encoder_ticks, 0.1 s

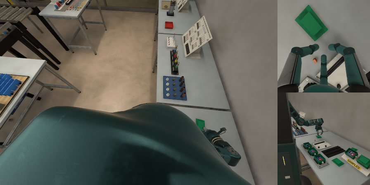R joints 74 25 68 46 -93 75, 302 -418 83, 17 -13 -98, -87 -49 -8, 32, tips 0 -25 153, 21 12 153, -21 12 153. Torso joints 836. Base. Camera 85 26 859, 39 19 -90, 43 -90 0
2889,2333,2817,2573,992,2902,32,0,-25,153,21,12,153,-21,12,153,836,0,0,2048

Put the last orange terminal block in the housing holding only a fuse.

2888,2300,2856,2566,1046,3083,32,0,-25,153,20,11,153,-21,12,153,836,0,0,2048
